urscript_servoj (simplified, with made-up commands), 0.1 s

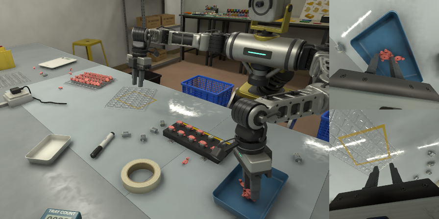R joints 97 73 -85 102 -90 93 -151, 447 -378 110, 18 0 -98, 0 100 0, 31. L joints 88 19 -85 45 75 -96 162, 607 235 32, 1 19 -98, -68 -71 -15, 31. Torso joints 237. Base. Camera 1046 352 486, -64 -60 -48, -68 73 -2
right: servoj([1.6972, 1.2713, -1.4749, 1.7789, -1.5747, 1.6207, -2.6333])
right: rq_move(184)
left: servoj([1.5290, 0.3324, -1.4755, 0.7816, 1.3049, -1.6789, 2.8216])
left: rq_move(184)
set_torso([0.237])
set_base([0.000, 0.000, 0.0000])

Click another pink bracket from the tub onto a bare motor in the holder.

left: servoj([1.5288, 0.3304, -1.4749, 0.7779, 1.3046, -1.6801, 2.8273])
left: rq_move(255)
set_base([0.000, 0.000, 0.0002])
